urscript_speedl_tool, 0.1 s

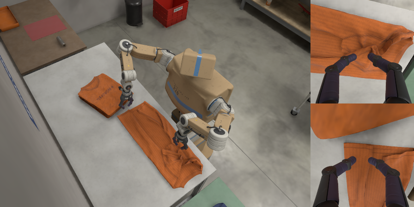R -166 1458 1008, -8 100 -5, 80 9 59, 27, tips 0 -22 146, 0 21 147. L 195 1442 694, 0 100 -1, 75 -1 -66, 24, tips 0 21 146, 0 -20 147. Base. Camera 1558, 2 82 58, 100 -3 0

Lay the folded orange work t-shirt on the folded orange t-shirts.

speedl(in_tool([-0.061, -0.012, 0.001, 0.00, 0.00, 0.00]), a=5) # right
rq_move(201) # right
set_thumb([0.000, 0.000, 0.000]) # right
set_index([0.000, 0.000, 0.000]) # right
speedl(in_tool([0.000, 0.000, 0.000, 0.00, 0.00, 0.00]), a=5) # left
rq_move(206) # left
set_thumb([0.000, 0.000, 0.000]) # left
set_index([0.000, 0.000, 0.000]) # left
set_base([-0.014, -0.062, 0.00])
